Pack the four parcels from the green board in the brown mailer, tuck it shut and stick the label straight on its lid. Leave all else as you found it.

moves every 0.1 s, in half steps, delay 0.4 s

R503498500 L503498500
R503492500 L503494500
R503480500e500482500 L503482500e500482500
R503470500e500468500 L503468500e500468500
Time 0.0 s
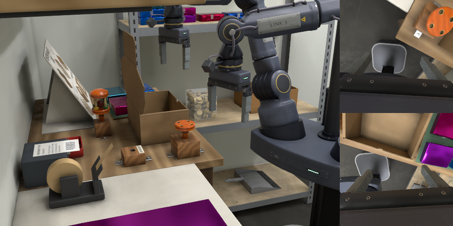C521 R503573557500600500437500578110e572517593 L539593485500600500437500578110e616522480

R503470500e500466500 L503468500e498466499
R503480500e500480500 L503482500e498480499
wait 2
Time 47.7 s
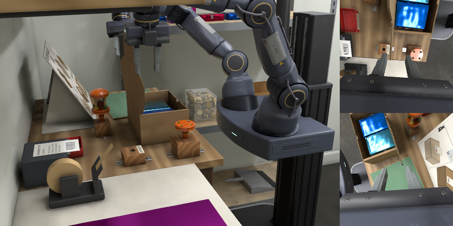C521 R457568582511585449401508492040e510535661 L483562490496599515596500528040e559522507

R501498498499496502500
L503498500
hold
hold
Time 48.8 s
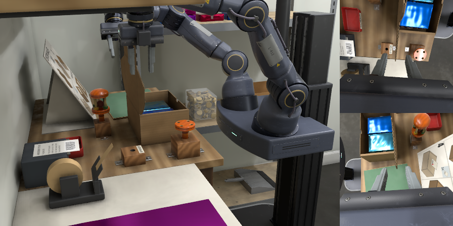C521 R453568581517581444404501472040e504541660 L480562490496599513596500528040e554524507

R510534473 L502538504
R509534474 L501536506
R510534475 L501532506
R510528480 L500528503
R505516489 L502516501
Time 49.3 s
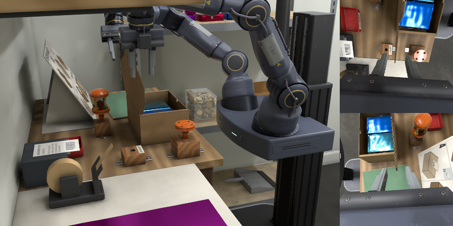C521 R454572579517581444404500471040e503542660 L480565490496599513596500528040e555524507

hold
hold
R504498501500500500460 L502498501500500500460
hold
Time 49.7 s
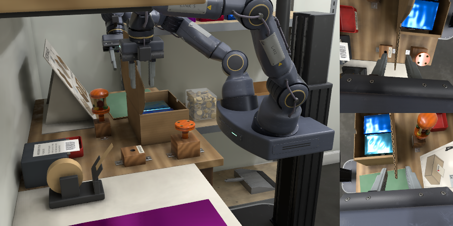C521 R455578574517581444404500471040e502544660 L480572491496599513596500529040e557523507

R502498501
hold
hold
hold
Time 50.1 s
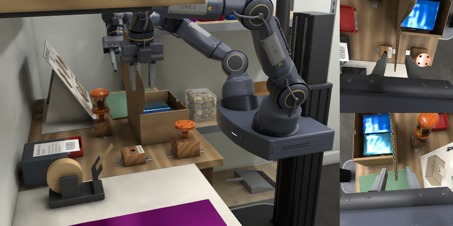C521 R455580573517581444404500471040e502544660 L480574491496599513596500529040e557523506

hold
hold
hold
hold
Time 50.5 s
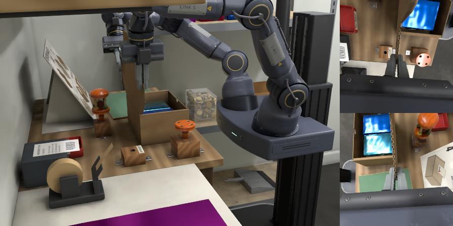C521 R455580573517581444404500471003e502544660 L480574491496599513596500529003e557523507

R506498502500508500500 L508500503500492500500
R512498504500518500500 L512500504500484500500
R518498503500526500500 L515500506500476500500
R520498502500530500500 L517500507500470500500
R523498502500534500500 L520500510500466500500
R526498502500536500500 L519500511500464500500
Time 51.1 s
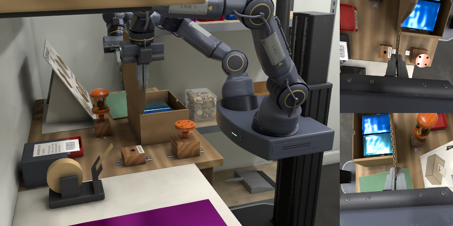C521 R456580573515581443403500475002e503543660 L480574492495599513594500533002e557523507

R526498499501538498500e545462513 L518500513501462498500
R524498498501538498500e544464504 L517500514501462498500
R525498496503538500500 L518500516500460500500
R526498494503538500500 L517500517500462500500
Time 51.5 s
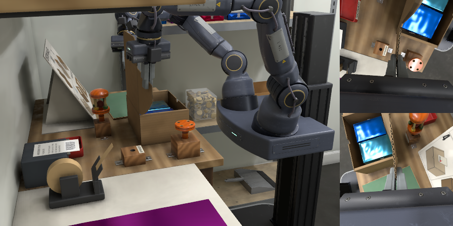C521 R460580574500580440400500499002e511536666 L484574493492599512584501554002e563519508

R526498494503538500500 L514500518500462500500
R526498492503538500500 L513498519501462498500
R524498490501536498500 L512500518501462498500
R523498489501536498500 L510500520500462500500
